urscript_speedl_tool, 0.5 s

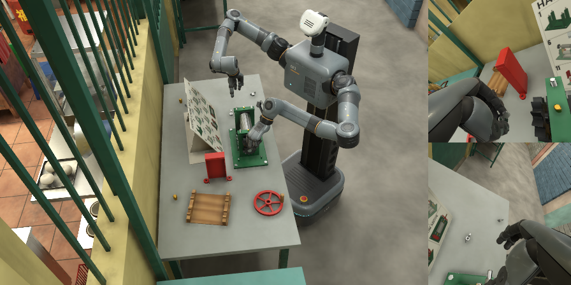R -5 1288 1573, -1 97 -24, 32 23 92, 72, tips 17 2 124, 28 90 125, 6 91 125, -13 40 66. L 74 1355 1239, -1 100 1, 76 0 65, 8, tips 16 -32 123, 24 -57 124, 6 -57 124, -14 -43 56. Base. Camera 1547, -7 73 68, 100 9 0

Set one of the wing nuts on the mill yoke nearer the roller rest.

speedl(in_tool([0.071, 0.049, -0.029, 0.23, 0.05, 0.66]), a=5) # right
rq_move(65) # right
set_thumb([0.000, 0.000, 0.000]) # right
set_index([0.000, 0.000, 0.000]) # right
set_middle([0.000, 0.000, 0.000]) # right
set_ring([0.000, 0.000, 0.000]) # right
speedl(in_tool([0.171, 0.025, -0.085, 0.00, 0.00, -0.62]), a=5) # left
rq_move(255) # left
set_thumb([0.000, 0.000, 0.000]) # left
set_index([0.000, 0.000, 0.000]) # left
set_middle([0.000, 0.000, 0.000]) # left
set_ring([0.000, 0.000, 0.000]) # left
set_base([0.000, 0.000, 0.000])
